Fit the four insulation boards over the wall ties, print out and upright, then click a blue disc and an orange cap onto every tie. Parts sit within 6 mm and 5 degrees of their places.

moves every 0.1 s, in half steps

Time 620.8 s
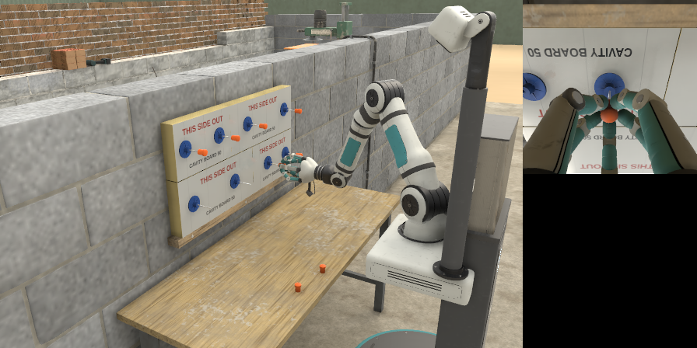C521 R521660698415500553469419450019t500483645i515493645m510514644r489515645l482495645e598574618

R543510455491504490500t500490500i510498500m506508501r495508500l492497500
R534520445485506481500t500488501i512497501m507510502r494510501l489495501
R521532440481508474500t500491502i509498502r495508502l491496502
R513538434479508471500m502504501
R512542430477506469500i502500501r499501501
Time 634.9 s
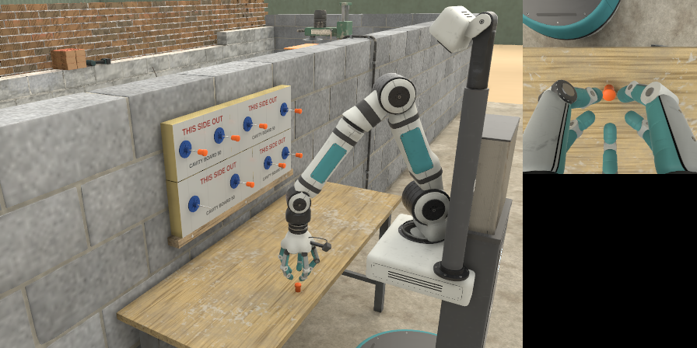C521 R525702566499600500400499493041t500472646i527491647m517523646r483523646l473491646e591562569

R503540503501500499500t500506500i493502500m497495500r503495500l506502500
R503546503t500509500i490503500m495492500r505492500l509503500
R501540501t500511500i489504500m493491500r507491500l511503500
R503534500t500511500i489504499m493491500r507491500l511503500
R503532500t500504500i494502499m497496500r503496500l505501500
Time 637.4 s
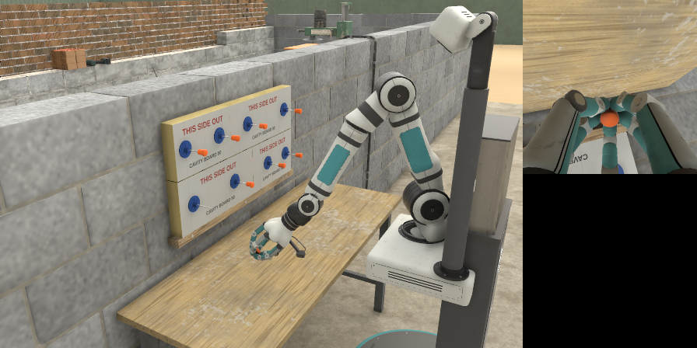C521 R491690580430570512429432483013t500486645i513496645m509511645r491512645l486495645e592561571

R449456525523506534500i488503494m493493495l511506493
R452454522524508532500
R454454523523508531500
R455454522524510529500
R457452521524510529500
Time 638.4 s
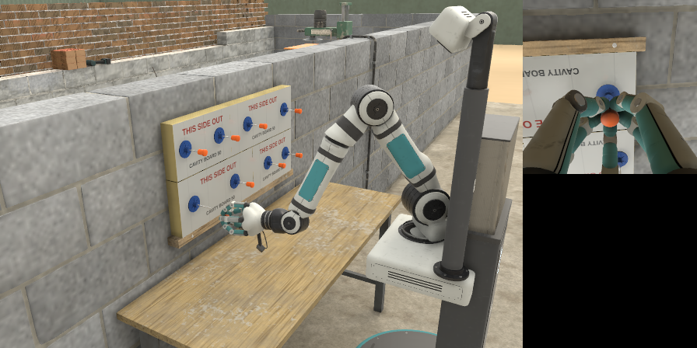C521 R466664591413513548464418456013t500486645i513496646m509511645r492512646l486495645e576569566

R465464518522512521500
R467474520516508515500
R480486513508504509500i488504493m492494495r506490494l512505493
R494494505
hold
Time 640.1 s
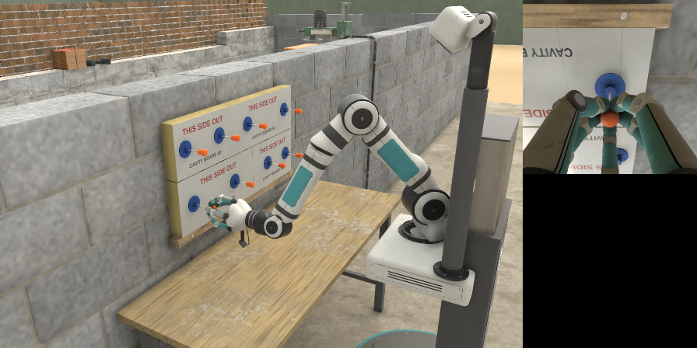C521 R456660597415500553469419450013t500487645i512496645m508512645r491512646l486495645e567575567

Ri488502493m493493495l512507493
hold
hold
hold
R494496505t500511494i480505486m488486489r512484487l519508486
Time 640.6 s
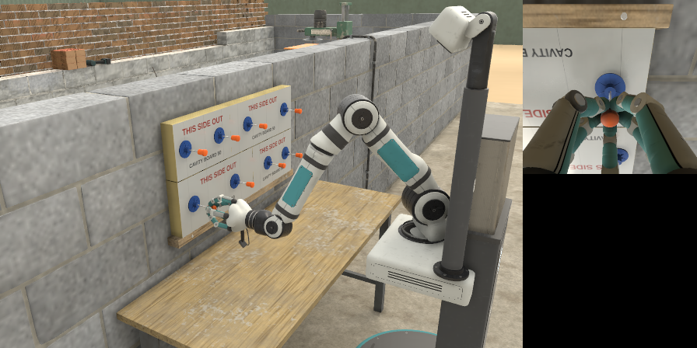C521 R456660597415500553469419450013t500487645i512496645m509512645r491512646l486496646e567575567

R484496512t500517489i472508478m483479481r517477479l528511478
R479498516t500518489m482479481r517476479l528511478
R477496519t500517489i472508478l527511478
R477496516t500518488i473509479m483478480l527509480
Rl526509480
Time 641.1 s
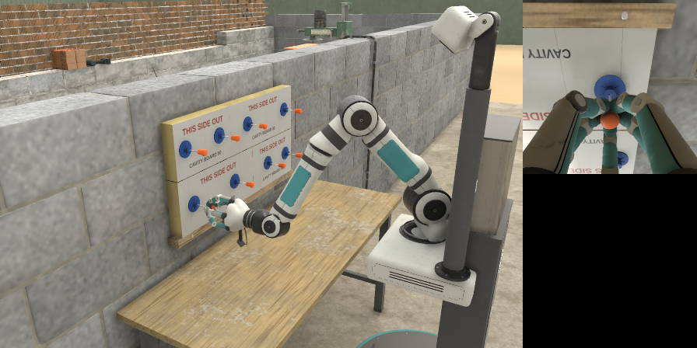C521 R455660598415500553468419450011t500488644i512497644m509510644r492512645l488495644e565577568

hold
hold
R487496509t500509494i485504491m491488491r509487491l514505491
R494496505t500500501i499500500m500499500r501500500l501500500
R500496503t500499500i501500500m500501500r500501500l499500500
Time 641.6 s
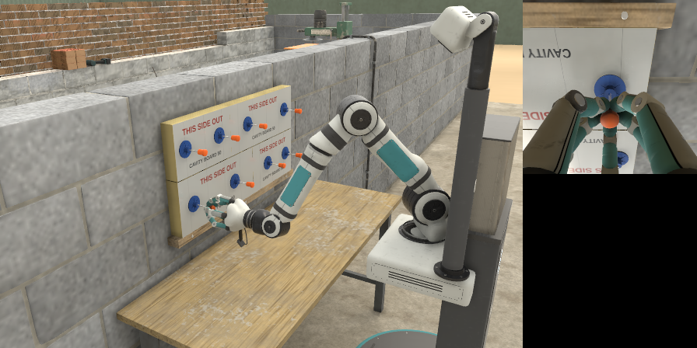C521 R455660598415500553469419450013t500486645i513496645m510511645r491512645l487494645e566576568

R507496499
R519496491t500500499m500500499r500500499l500500499
R532496484t500501499i498501499m499498499r500499499l501501499
R550498481t500498499i500500499m500501499r499501499l498500499
R569498478t500494499i505498498m502504498r496504499l494499499
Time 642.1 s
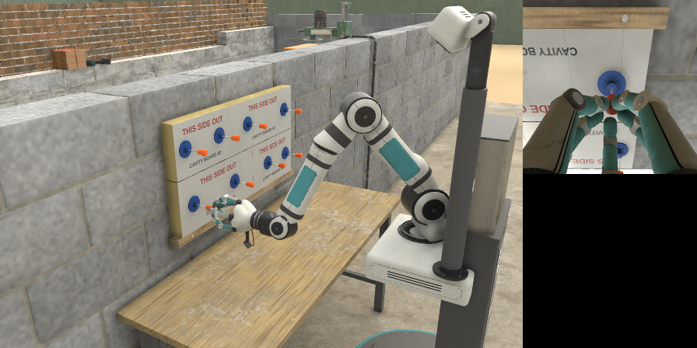C521 R462660595415500553469419450017t500484644i515496645m511513645r490514645l485494644e568574566

R580496478t500488501i511496500m505509500r493509501l489497501
R586498478t500486502i514495501m508512501r492511501l486496502
R582498480t500486502i514495502m508512502r492511502l486496502
R569498486t500487501i513495501m508511501r492510501l487496501
R541498492t500490501i510496501m506509501r494508501l490497501
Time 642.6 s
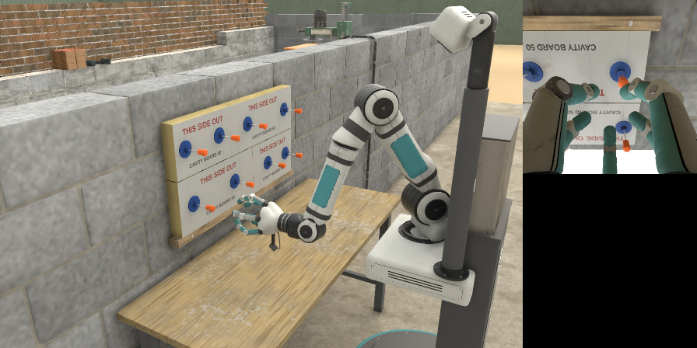C521 R482660590415500553469419450055t500464647i533489646m521528646r479528647l467489646e578568563

Rt500494500i507498500
Rr498503500
Rl498500500
hold
hold
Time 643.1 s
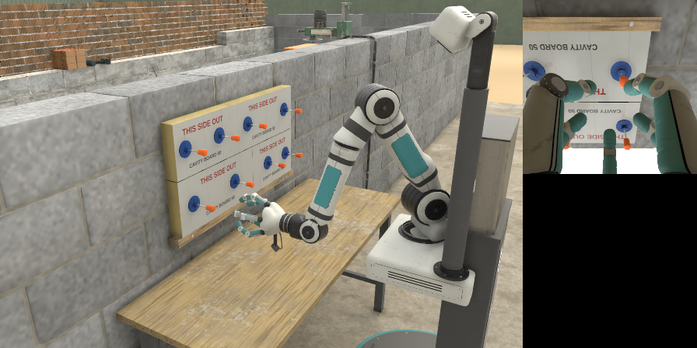C521 R483660589415500553469419450065t500460646i538488646m524532646r476532647l462488647e579568563

hold
hold
hold
hold
hold
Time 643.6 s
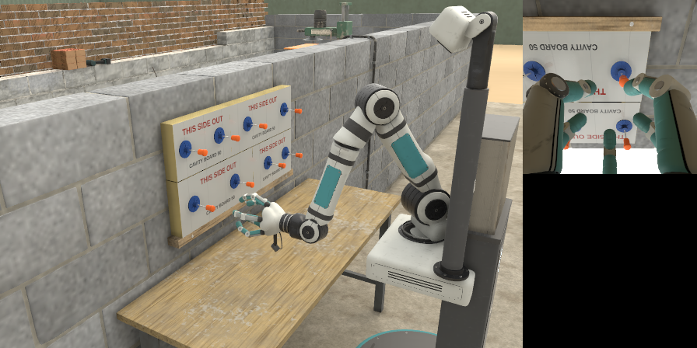C521 R483660589415500553469419450065t500460646i539488646m524532646r476532647l462488647e579568563

done
